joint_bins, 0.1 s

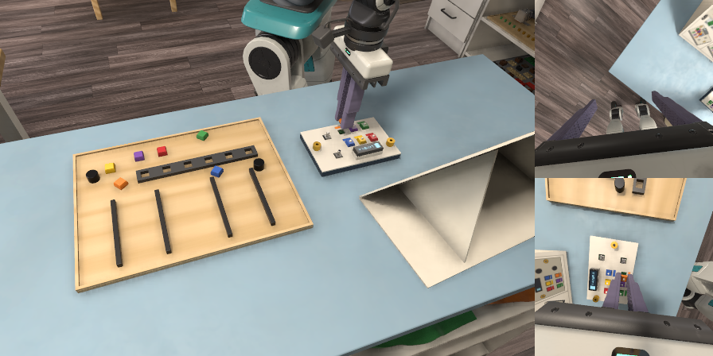R joints 110 -6 129 130 97 50 18, 252 -432 54, 0 0 -100, -68 73 0, 14. L joints 99 12 -87 88 99 -95 77, 441 -1 234, 0 0 -100, 0 -100 0, 128. Torso joints 390. Base. Camera 342 -1037 552, -25 60 -76, 91 41 3

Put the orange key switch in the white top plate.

127 128 129 127 129 127 128 14 128 128 128 128 128 128 128 255 128 128 128 128
